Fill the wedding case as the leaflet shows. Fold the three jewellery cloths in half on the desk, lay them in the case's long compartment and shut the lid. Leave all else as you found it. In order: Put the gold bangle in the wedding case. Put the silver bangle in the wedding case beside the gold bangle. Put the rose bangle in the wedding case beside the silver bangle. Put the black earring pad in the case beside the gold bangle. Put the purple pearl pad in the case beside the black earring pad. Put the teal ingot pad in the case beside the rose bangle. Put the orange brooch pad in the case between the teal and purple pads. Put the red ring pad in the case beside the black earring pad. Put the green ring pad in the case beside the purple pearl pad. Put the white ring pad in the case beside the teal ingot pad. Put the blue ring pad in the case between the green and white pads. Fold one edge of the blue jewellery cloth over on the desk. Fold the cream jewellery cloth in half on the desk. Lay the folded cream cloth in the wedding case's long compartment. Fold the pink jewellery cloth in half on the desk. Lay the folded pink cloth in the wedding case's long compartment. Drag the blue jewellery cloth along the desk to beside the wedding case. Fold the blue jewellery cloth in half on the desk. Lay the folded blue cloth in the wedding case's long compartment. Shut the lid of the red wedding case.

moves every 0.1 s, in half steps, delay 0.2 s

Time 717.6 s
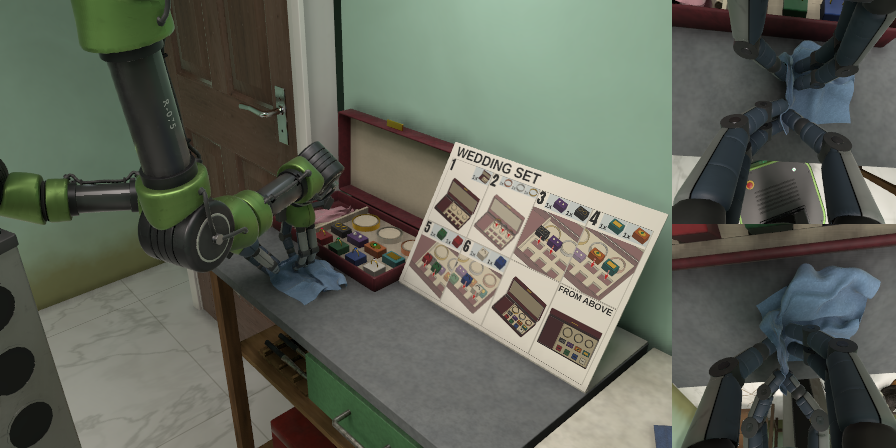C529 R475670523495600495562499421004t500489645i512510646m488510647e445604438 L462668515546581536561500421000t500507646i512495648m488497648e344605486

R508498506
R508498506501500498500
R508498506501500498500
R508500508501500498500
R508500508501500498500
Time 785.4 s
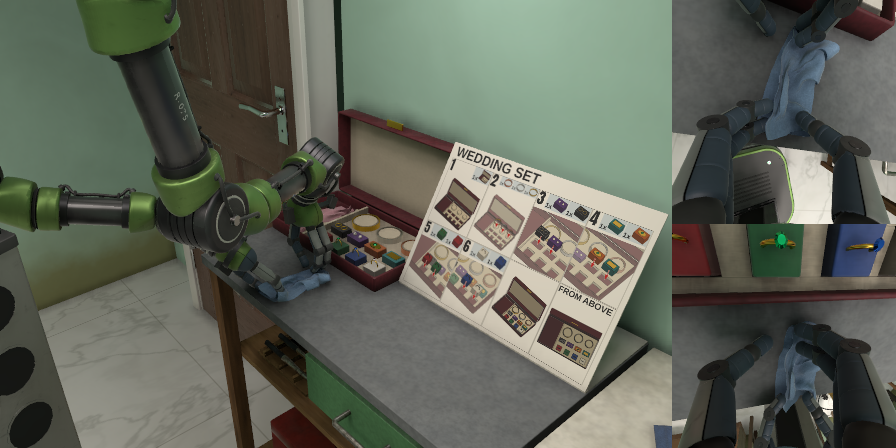C529 R482674527509598484568483429023t500479645i512520646m488520646e449602447 L462673507550582529568483429025t500521645i512480646m488479645e342605485

R493478504 L495478503t500505502i500497501m500498501
R498472499 L496472501i500494502m500495502
R501470496 L501470498
R504470493 L504472493
R506474492 L508474492
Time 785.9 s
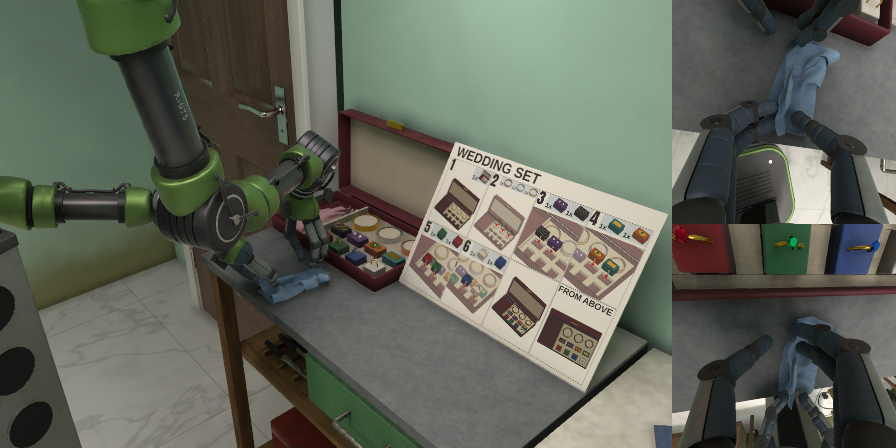C529 R480671528509598484568483429023t500479645i512520646m488520646e448602447 L460670508550581529568483429019t500518645i512482646m488482646e339604485

R508480492 L508478490
R508486492 L508484492
L504492493
R501496496
hold
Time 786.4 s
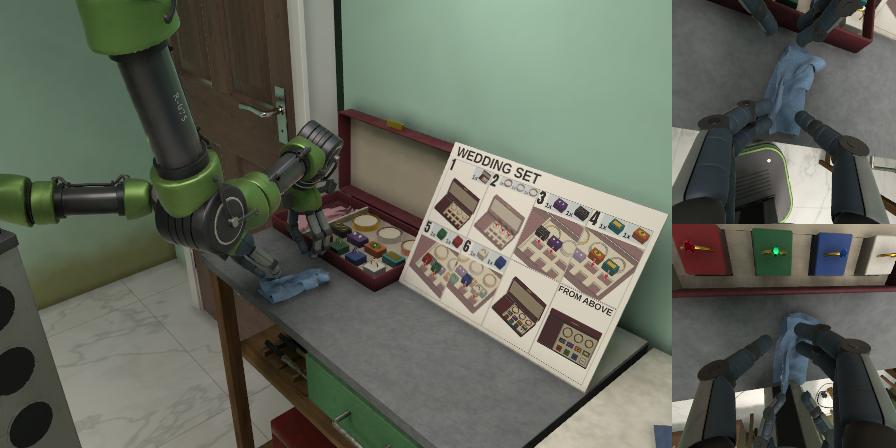C529 R482665527509598485568483429023t500479645i512520646m488520646e448603446 L462665507550582529568483429024t500521646i512480647m488480647e339604485

hold
hold
R500500494501502502500 L499500496499502504500
R505500488501506504500 L503502495498504509500
R511500479502512508500 L506502492496508517500
R516502473504516509500 L508504490496510524500
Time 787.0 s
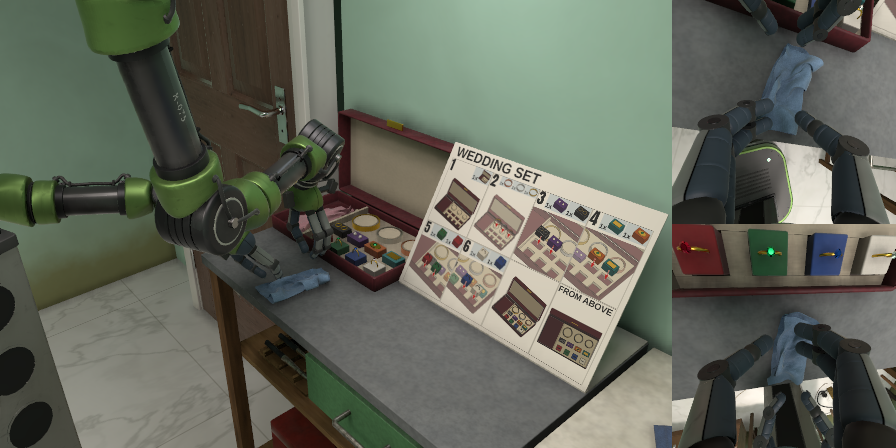C529 R482665526508598484568483428023t500479645i512520646m488520646e448603446 L462665506549582528568484428024t500521646i512480647m488480647e340604485

R517502469505518511500 L510502489497510528500
R518504466505520511500 L509504487495512530500
R516502467505520511500 L509504487495512530500
R516504467505520511500 L509504487495512530500
R515504471507518511500 L510506489495512528500
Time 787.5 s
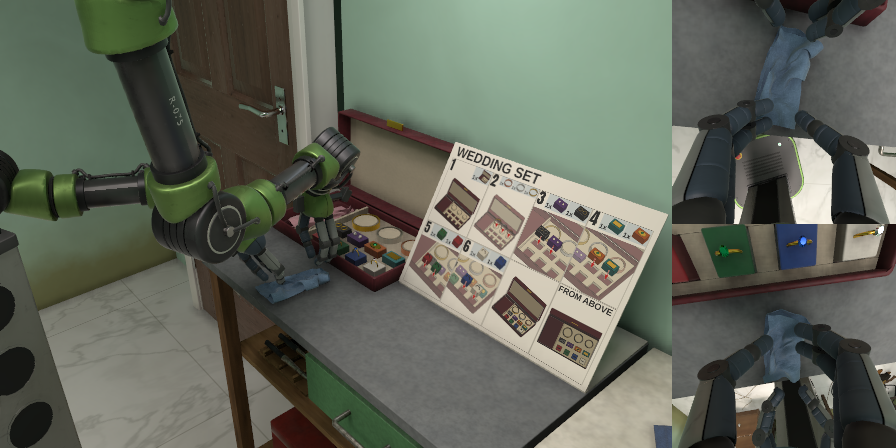C529 R486666520498599487559490420023t500479645i512520646m488520646e448603442 L464666504535591522564494423024t500521646i512480647m488480647e348605487

R516508473505518511500 L510506489495510528500
R511514479504514507500 L506514492495508522500
R506522484502510506500 L504520493498506515500
R501528489501506504500 L503526495499504511500
R500530492501506502500 L503528497500502508500
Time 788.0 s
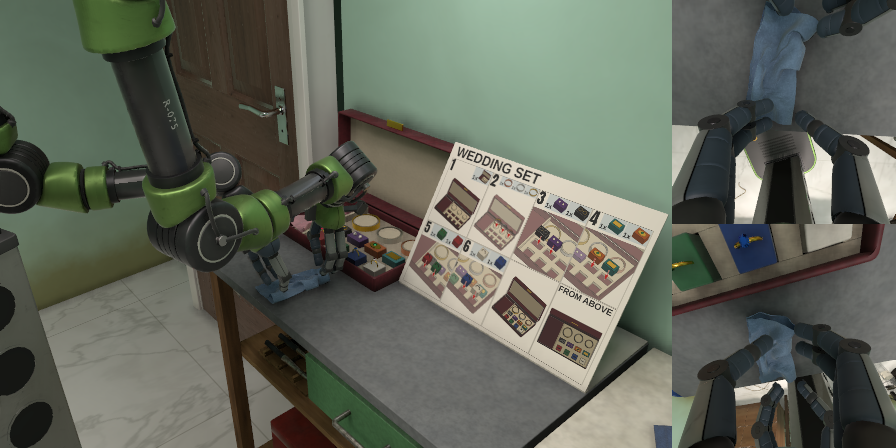C529 R489668514489599492548498412023t500479645i512520646m488520646e447604438 L466668502518597517558504419024t500521646i512480647m488480647e361603489

R498526494501504502500 L502524499
R499520496 L502518499499500504500
R499510498
L498504499
hold
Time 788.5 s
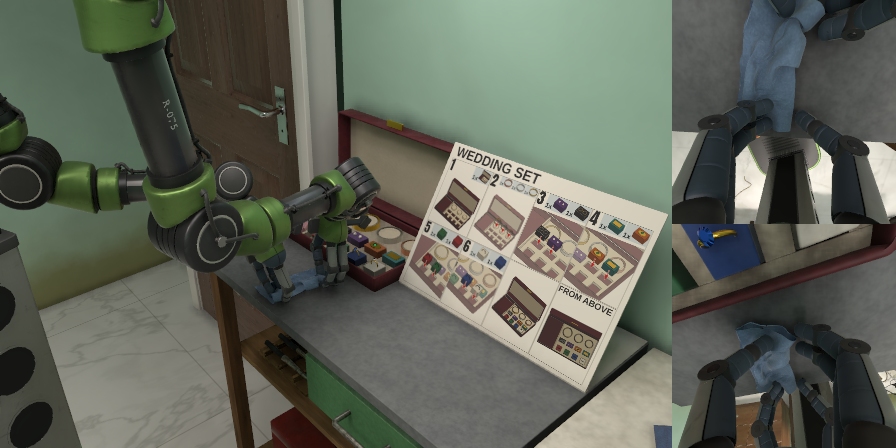C529 R489674513487599492545499411023t500479645i512520646m488520646e447604438 L467674501512598516557507418024t500521646i512480647m488480647e366602490

hold
R496500499 L498500499
R496502501 L498502499
R494504502 L498506499
R496504501 L498506501
R496504499 L498506501
R496504499
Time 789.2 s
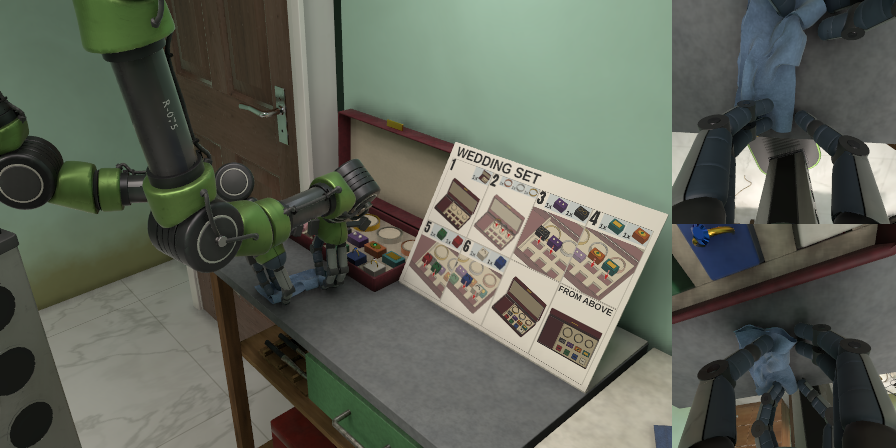C529 R489675513487599492545499411023t500479645i512520646m488520646e447604438 L467675501512598516557507418024t500521646i512480647m488480647e367602490

R498504499
R498504499i500501501m500500501 L498502501t500501500
hold
hold
Rt500499501
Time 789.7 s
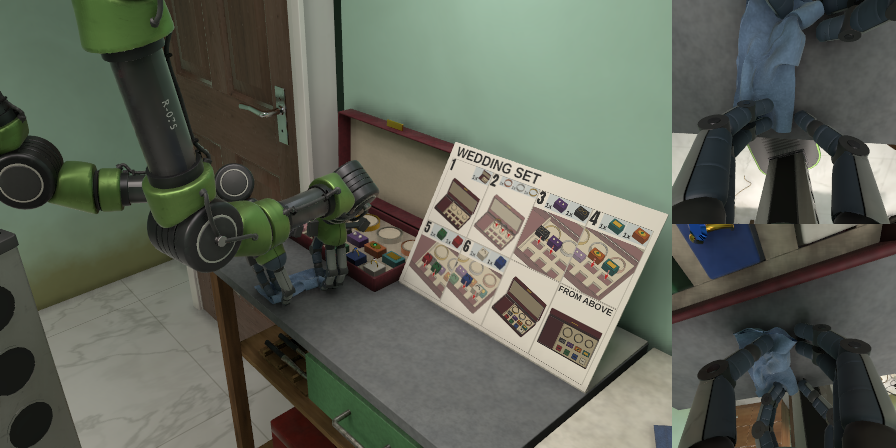C529 R489675513487599492545499411023t500479645i512519646m488520647e447604438 L467675501512598516557506418024t500521645i512480647m488480647e367602490

hold
hold
Lt500501501
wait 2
Rt500506500i500496501m500494500 Lt500495500i500505500m500505500
R498502499
Rt500506499m500494499 Lt500494500i500505500m500505500
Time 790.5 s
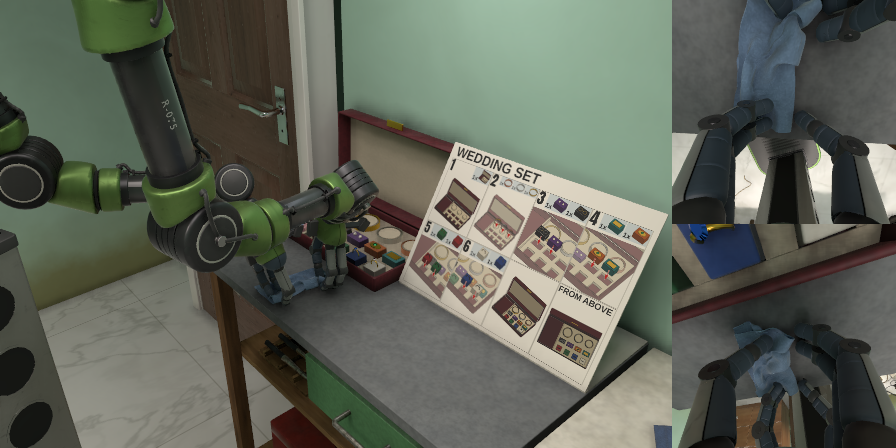C529 R489675513487599492545499411024t500479646i512519646m488520647e447604438 L467675501512598516557506418023t500521646i512480647m488480647e367602490

Rt500506500i500494500m500494500 Lt500494500i500505500m500505500
R496502501t500505500m500494500 Lt500495500i500505500m500505500
Rt500505500i500494500m500495500 Lt500494500i500505500m500505500
R496502501t500506500i500493500m500494500 Lt500494500i500506500m500506500
R498500501502500501500t500505500i500492499m500494500 Lt500494500i500506500m500506500
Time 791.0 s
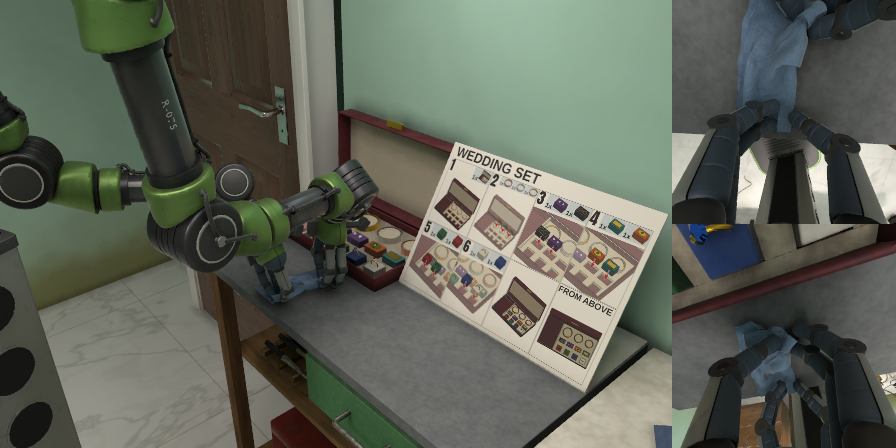C529 R489675513487599492545499411009t500488646i512518648m488510647e447604438 L467675501512598516557507418009t500513646i512488647m488485647e367602490

Rt500505500i500491499m500494500 Lt500494500i500506500m500501500
Rt500506499i500490498m500493499 Lt500494500i500506500
Rt500506499i500492499 L497502497t500495500i500506500
Rt500502499i500493499m500496498 Lt500496498i500504498m500505499
R498500499i500494499 Lt500490494i500509495m500510497
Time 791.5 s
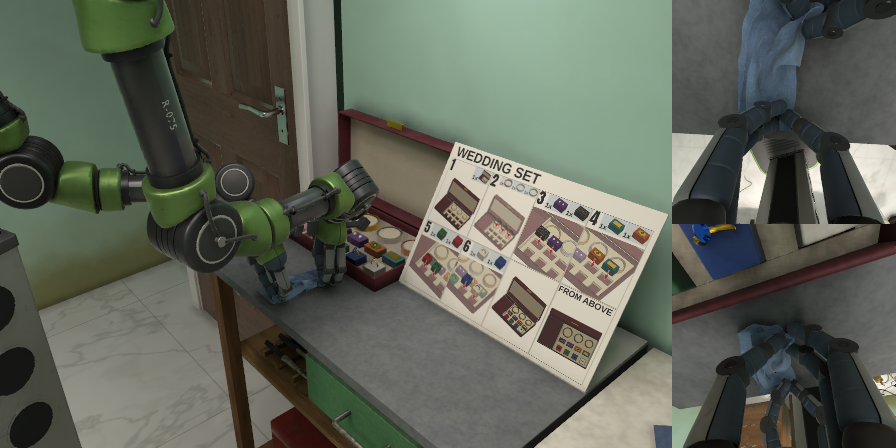C529 R489675513487599493545499411000t500493646i512511647m488506648e447604438 L467675501512598516557507418000t500505646i512495648m488488647e367602490

R498502499i500493499 L496504499t500484491i500513493m500515495
Ri500494499 Li500513493
Ri500493499 Li500513494
Rt500503499i500497499
Rt500509496i500493497m500492497
R496502501t500514493i500489495m500488494
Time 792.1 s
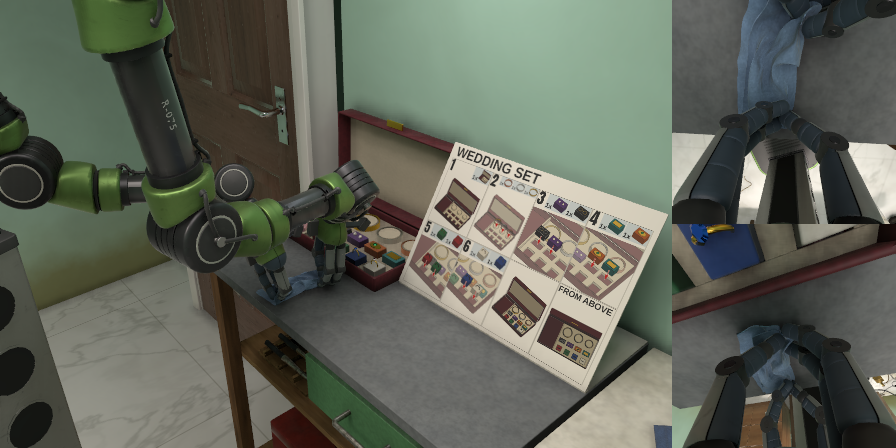C529 R489675513487599493545500411000t500493646i512506648m488506648e447604438 L467675501512598516557507418000t500503645i512497646m488491646e367602490

Rt500517491i500487494m500485493
L498502499
hold
hold
hold
hold
R498502499
hold
L498504499
hold
hold
L498502499
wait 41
R498496501 L496498501
R497490503500498500500 L496492501498500499500
R498482507499498498500 L497484503
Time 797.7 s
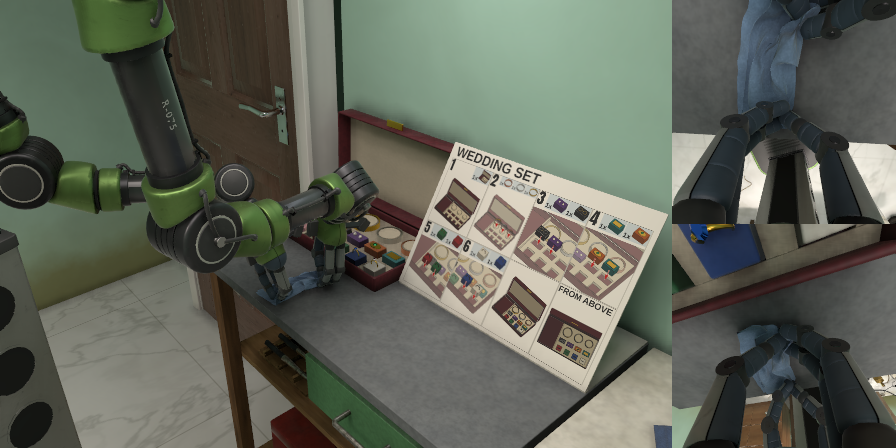C529 R489675513487599493545500411000t500494646i512504647m488506648e447604438 L467675501512598516557507418000t500503645i512497646m488491646e367602490

R498476509501496498500t500514493i500490495m500487494 L497478503497500497500
R496474509501496498500t500510496i500494497m500490496 L495474503
R496474507501496498500t500508497i500495498m500491497 L495476503498500499500
R496474507501496498500 L497476503498500499500
R496476507501496498500m500491496 L497476505498500499500
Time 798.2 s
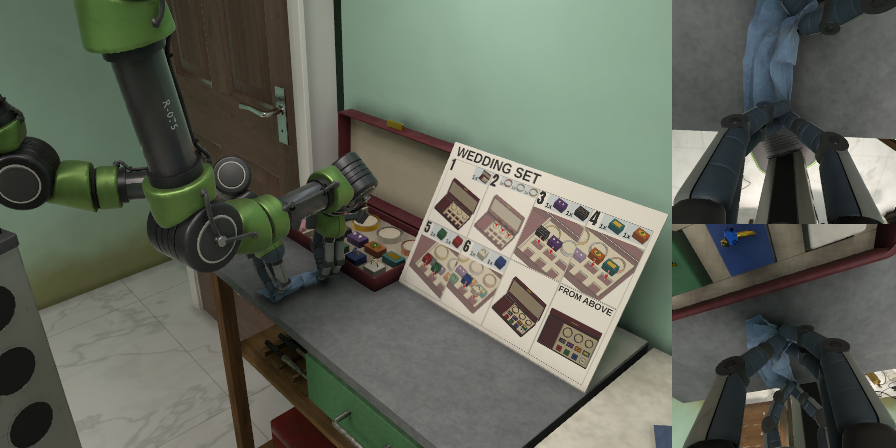C529 R488671515488599493547500412000t500494646i512505647m488506648e447604438 L466671502514598515557504418000t500503645i512498646m488491646e365602490

R498478509 L497478505
R498482507501498498500 L497482503498500499500
R497488505 L498488501
hold
R498496499
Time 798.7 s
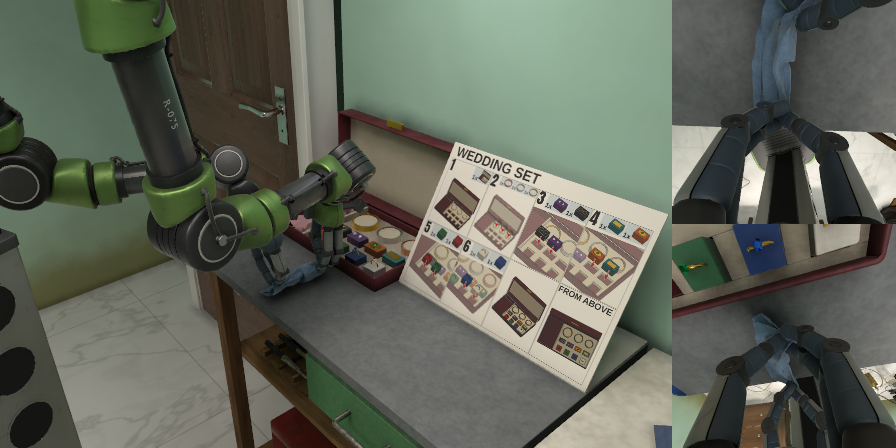C529 R488667517490599494549500413000t500493646i512505647m488506648e447604438 L466667503514598513557502418000t500503645i512498646m488491646e364602491

hold
hold
hold
hold
hold
hold
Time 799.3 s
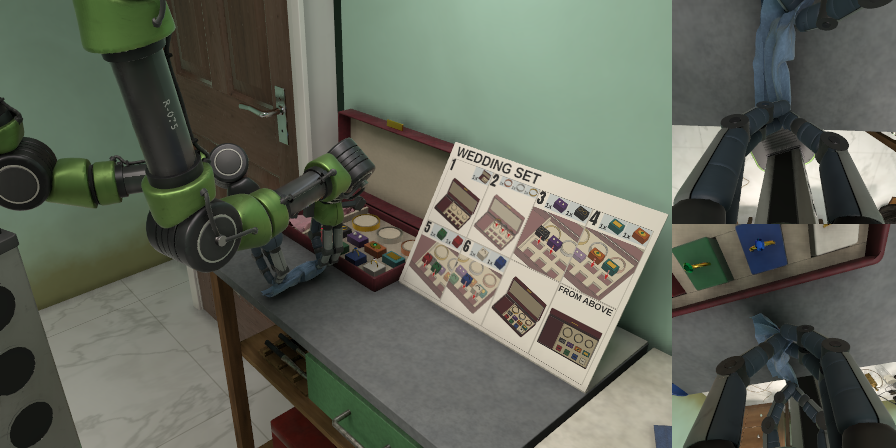C529 R488666517490599494549500413000t500494646i512505647m488506648e447604438 L466666503515598512557502418000t500503645i512498646m488491647e364602491

hold
hold
hold
hold
hold
hold
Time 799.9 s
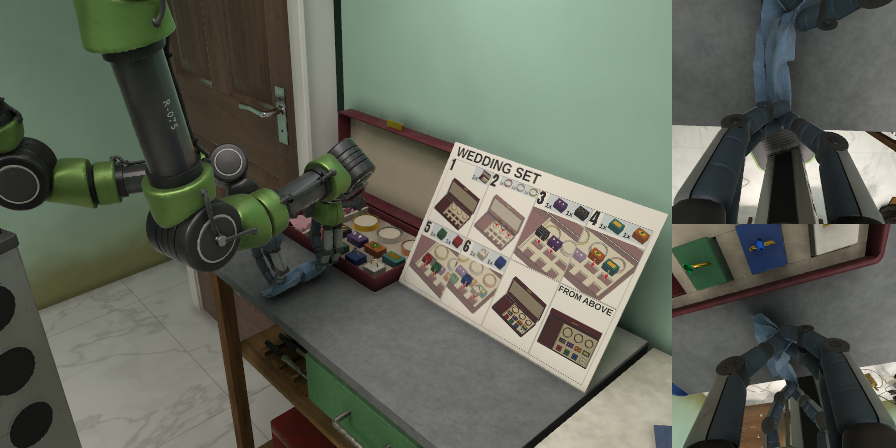C529 R488666517490599494549500413000t500494646i512505647m488506648e447604438 L466666503515598512557502418000t500503645i512498646m488491647e364602491

hold
hold
hold
hold
hold
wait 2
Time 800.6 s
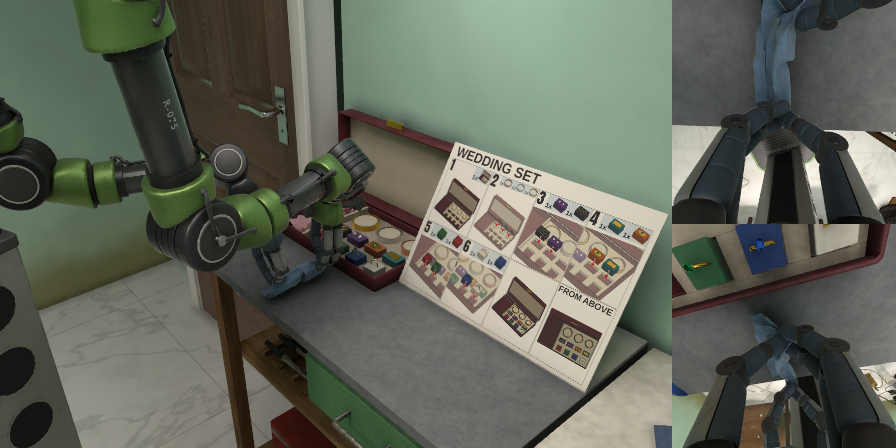C529 R488666517490599494549500413000t500494646i512505647m488506648e447604438 L466666503515598512557502418000t500503645i512498646m488491647e364602491

hold
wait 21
R497494503500498500500 L496492501
R495486505 L495486503501500498500
R492474510501498498500 L494474508501500496500
R489466515503498495500 L491464513503498495500
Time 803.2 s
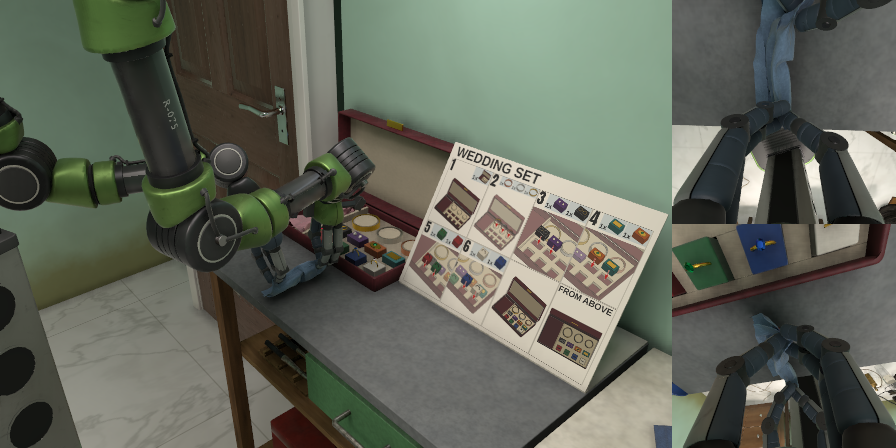C529 R488666517490599494550500413000t500494646i512505647m488506648e447604438 L466666503515598513557502418000t500502645i512498646m488491647e364603491

R487460520503496495500 L488456516502498493500
R483458523503496495500 L487456520502498493500
R482460527503496495500 L485460522
R481466530503496495500 L484464527503498495500
R478472535503496495500 L479472532
